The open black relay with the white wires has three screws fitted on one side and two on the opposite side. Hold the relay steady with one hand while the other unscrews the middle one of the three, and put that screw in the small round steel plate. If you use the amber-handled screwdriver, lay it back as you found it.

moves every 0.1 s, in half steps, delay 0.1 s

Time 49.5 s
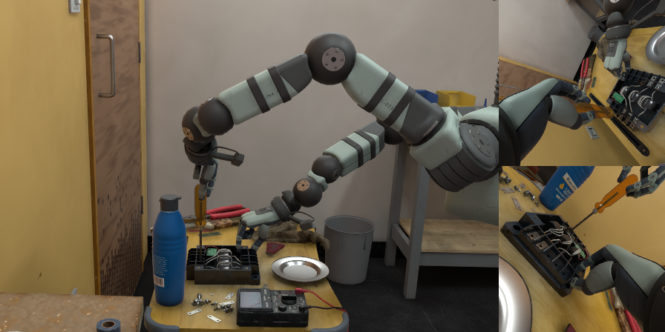C516 R504639558469595496406469486007t513525604i513551606m506538553r491536546e595569599 L480597539484598507485505401016t513475604i520449605m505444605r491464547e538521498

hold
hold
L502504501500486500500
L502504501500468500500
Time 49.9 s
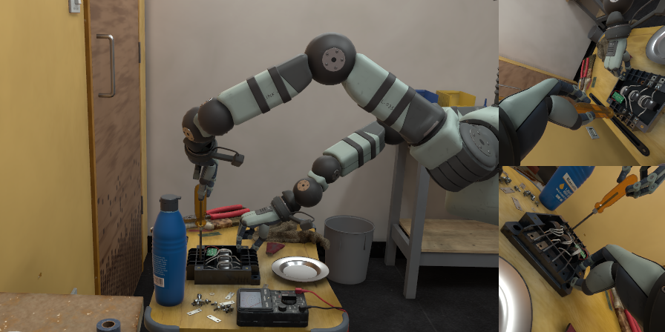C516 R504639558469595496406469487007t513525604i513551606m506538553r491536546e595569599 L480597539484598507485505401016t512476604i520449605m507445605r491464547e538521498

L505504503500448500500i500502499m498513494
L503504503498432501500
L503504503498420501500
L501502504498410501500
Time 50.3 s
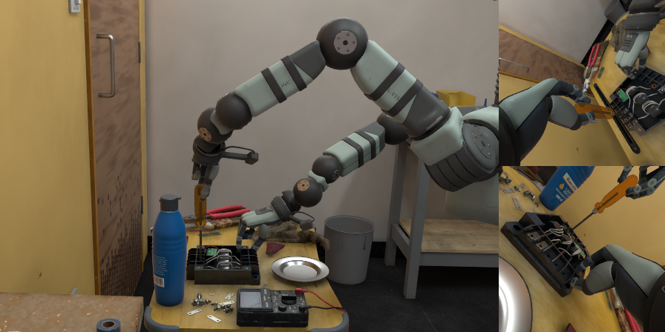C516 R504639558469595496406469487007t513525604i513551606m506538553r491536546e595569599 L480598540482598502517505402016t511476604i520449605m505444605r491464547e545514504

L501502504498404501500t502482494i499502500m499514494
L501502502498404501500
L499502502500404500500
L497502503500402500500
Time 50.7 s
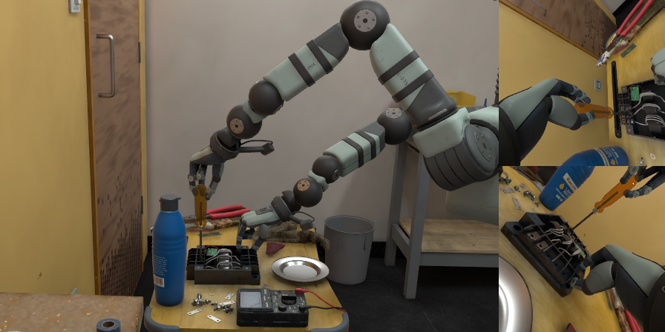C516 R504639558469595495406469487007t513525604i513551606m506538553r491536546e595569599 L480598540485598490573504432016t512475604i520449605m504444605r491464547e557507518

L497502503498404501500
L497502503499404502500
L496502501499404502500
L496502499499404502500
